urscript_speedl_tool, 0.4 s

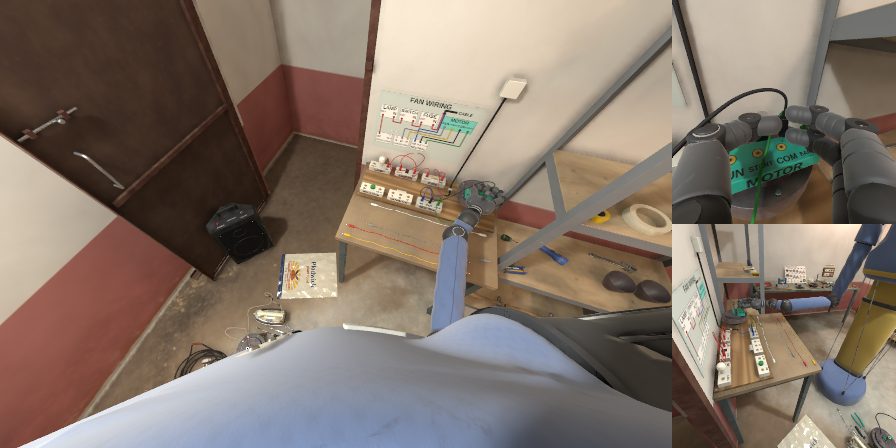R 710 789 685, 69 10 71, 72 -2 -69, 3, tips 0 -14 159, 15 11 160, -15 13 161. Base. Camera 1734, 0 84 54, 100 0 0

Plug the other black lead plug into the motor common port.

speedl(in_tool([-0.024, -0.002, 0.005, 0.00, 0.00, 0.00]), a=5)
rq_move(255)
set_thumb([0.000, 0.000, 0.000])
set_index([0.000, 0.000, 0.000])
set_middle([0.000, 0.000, 0.000])
set_base([0.000, 0.000, 0.000])
